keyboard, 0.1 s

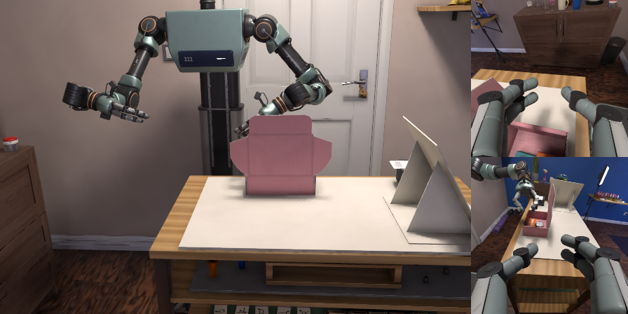R -318 317 1404, 94 30 -16, -10 -20 -98, 31, tips 0 -25 146, 12 24 147, -12 24 147. L 2 394 1458, -86 49 -15, -8 16 98, 32, tips 0 25 145, 12 -24 146, -12 -24 146. Base. Camera 592, -1 32 95, 100 3 0

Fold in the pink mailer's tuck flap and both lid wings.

L> d3 s7 i2 q4 j3 x1
